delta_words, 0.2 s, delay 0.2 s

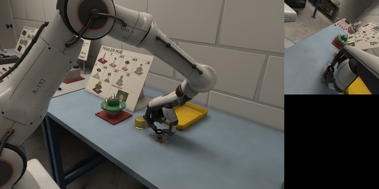R 79 464 716, 0 100 0, -77 0 64, 13, tips 24 41 154, 25 88 156, 9 62 95, -14 59 85, -30 57 77. Camera 492, 1 39 92, 100 -2 0

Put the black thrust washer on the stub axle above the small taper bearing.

R left 46 up 46 away 41 tipaway 0 close 13t500504499i500496498m500500500r500500500l501500499
